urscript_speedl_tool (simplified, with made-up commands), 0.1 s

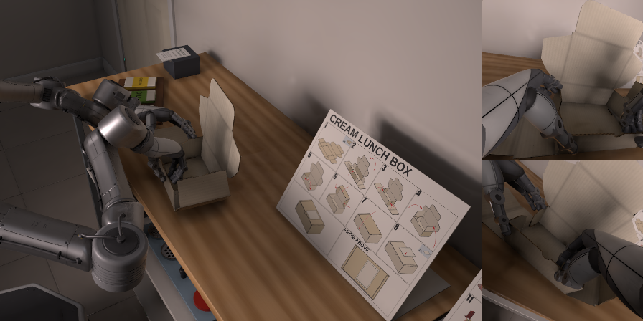R -192 846 1046, -1 100 0, 86 1 52, 7, tips 17 39 134, 24 62 135, 6 61 135, -11 58 130. L -195 848 1198, 42 64 -64, -86 6 -51, 104, tips 8 13 132, 25 -116 133, 7 -115 134, -11 -115 130. Base. Camera 920, 0 60 80, 100 0 0

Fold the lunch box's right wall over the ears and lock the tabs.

right: speedl(in_tool([-0.039, 0.002, -0.109, -0.06, 0.01, -0.35]), a=5)
right: rq_move(185)
right: set_thumb([-0.003, -0.030, 0.001])
right: set_index([0.005, 0.020, 0.000])
right: set_middle([0.000, 0.035, 0.000])
right: set_ring([0.000, 0.027, 0.000])
left: speedl(in_tool([0.000, 0.000, 0.000, 0.00, 0.00, 0.00]), a=5)
left: rq_move(0)
left: set_thumb([0.000, 0.000, 0.000])
left: set_index([0.000, 0.000, 0.000])
left: set_middle([0.000, 0.000, 0.000])
left: set_ring([0.000, 0.000, 0.000])
set_base([0.000, 0.000, 0.00])
